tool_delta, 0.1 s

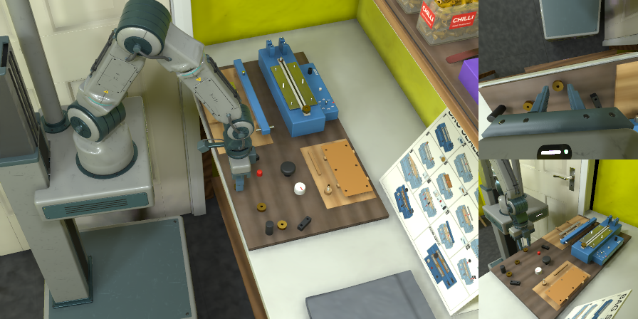R -7 1332 1069, 0 100 0, -16 0 99, 36. Camera 1383, 0 76 65, 100 0 0

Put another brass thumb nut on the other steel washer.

R500500500500500500500
